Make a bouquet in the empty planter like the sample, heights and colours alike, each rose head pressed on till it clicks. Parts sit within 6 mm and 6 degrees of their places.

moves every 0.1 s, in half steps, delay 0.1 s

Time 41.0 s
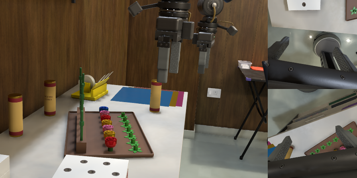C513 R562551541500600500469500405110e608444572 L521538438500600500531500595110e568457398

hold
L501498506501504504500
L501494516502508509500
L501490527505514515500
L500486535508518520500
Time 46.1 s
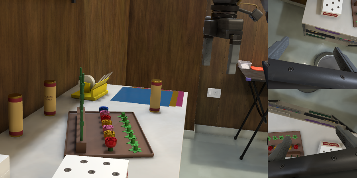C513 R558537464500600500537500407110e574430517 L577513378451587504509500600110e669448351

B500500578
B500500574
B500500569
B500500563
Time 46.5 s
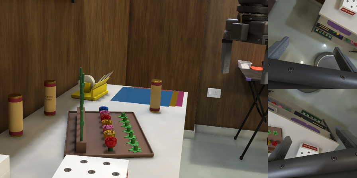C513 R568537441500600500556500417110e572430496 L605513361451587494487500599110e700448355

B500500556
L498500502 B500500548
B500500540
R497500504 B500500531
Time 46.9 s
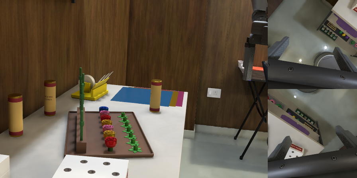C513 R578537427500600500568500426110e573430482 L626513353452587487472500596110e721448361

B500500522
L498500502 B500500513
R498500502 L495500503 B502500505
B509500500
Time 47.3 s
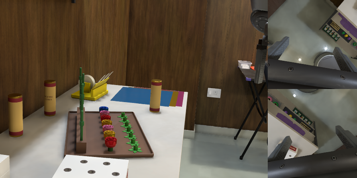C513 R581537423500600500571500430110e574430478 L632513352453587484468500595110e726448364

B521500499
L495502495500500500500 B534500499
R493504493 B545500499
B554500499
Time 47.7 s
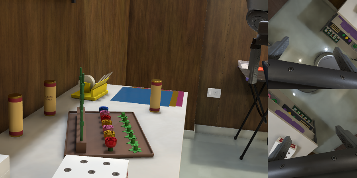C513 R572537415500600500571500429110e565430469 L623512343453587484468500595110e717448355

B561500500
B566500500
B568500500
B566500499
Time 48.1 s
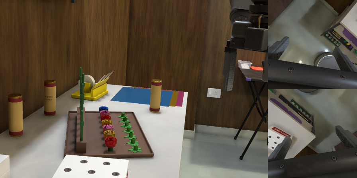C513 R552537396500600500571500429110e546430450 L603513324453587484468500595110e698448336

B562500499
B556500500
B548500500
B538500500
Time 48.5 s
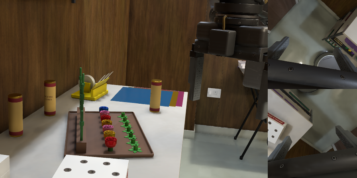C513 R535537378500600500571500429110e529430433 L586513306453587485468500595110e681448319

B525500500
B512500500
B503500495
B500500485
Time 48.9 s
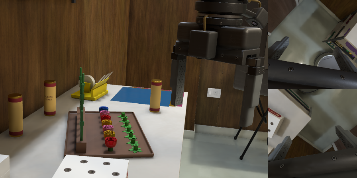C513 R530537374500600500570500429110e524430429 L580513302453587485469500595110e676448314

B499500470
R494502501 L494500501 B500500456
R490504500 L488502500 B500500445
B500500436
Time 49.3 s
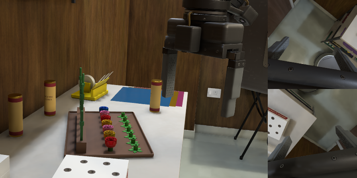C513 R522537385500600500562500421110e522430440 L564513307451587490480500598110e660448308

L497498504500502500500 B500500429
R503496505 B500500424
B500500423
R500500502 B500500425
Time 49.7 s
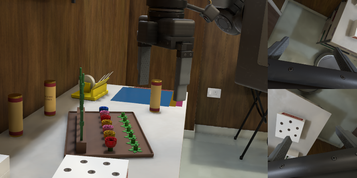C513 R511537407500600500543500410110e523430461 L535513323450587501502500600110e629448302

B500500428
B500500434
B500500444
B500500456
